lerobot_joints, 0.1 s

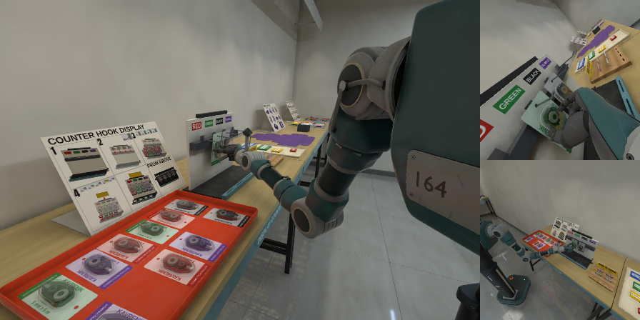R joints -3 25 73 80 16 -16 81, 245 -826 156, 83 -55 -8, -56 -83 0, 23, tips 16 21 124, 16 73 125, 6 45 63, -10 43 56, -22 42 51. Torso joints 713. Base. Camera 327 156 400, -17 -94 -28, -99 17 2
{"j1.pos": -3.5, "j2.pos": 24.6, "j3.pos": 73.3, "j4.pos": 79.7, "j5.pos": 16.2, "j6.pos": -15.9, "j7.pos": 81.3, "grip.pos": 24, "thumb_x.pos": 15.9, "thumb_y.pos": 21.2, "thumb_z.pos": 124.4, "index_x.pos": 15.7, "index_y.pos": 73.5, "index_z.pos": 125.2, "middle_x.pos": 6.3, "middle_y.pos": 44.8, "middle_z.pos": 62.7, "ring_x.pos": -10.4, "ring_y.pos": 42.7, "ring_z.pos": 56.2, "little_x.pos": -21.8, "little_y.pos": 41.6, "little_z.pos": 51.0, "t1.pos": 713.2, "forward.pos": 0.0, "left.pos": 0.0, "turn_left.pos": 0.0}

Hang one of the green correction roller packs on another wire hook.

{"j1.pos": -2.5, "j2.pos": 25.1, "j3.pos": 73.0, "j4.pos": 78.2, "j5.pos": 15.8, "j6.pos": -15.2, "j7.pos": 81.0, "grip.pos": 8, "thumb_x.pos": 18.1, "thumb_y.pos": 42.3, "thumb_z.pos": 119.4, "index_x.pos": 17.9, "index_y.pos": 53.4, "index_z.pos": 120.0, "middle_x.pos": 6.3, "middle_y.pos": 44.9, "middle_z.pos": 63.5, "ring_x.pos": -10.6, "ring_y.pos": 43.0, "ring_z.pos": 55.8, "little_x.pos": -21.4, "little_y.pos": 41.5, "little_z.pos": 51.0, "t1.pos": 713.2, "forward.pos": 0.0, "left.pos": 0.0, "turn_left.pos": 0.0}
